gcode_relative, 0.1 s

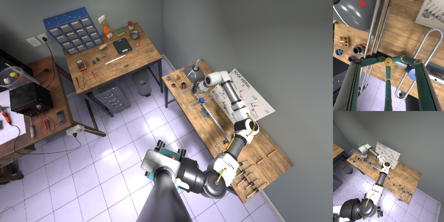R 671 -37 100, 16 19 -97, -75 -62 -25, 22, tips 0 -17 199, 14 9 198, -16 8 199. Base. Camera 72 14 1035, 33 13 -93, 36 -93 0

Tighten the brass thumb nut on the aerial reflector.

G91 G1 X0.1 Y-0.4 Z0.5 A1.7 B2.5 C-11.5 S3.1
M100 (middle) 1.3 -0.5 -0.7
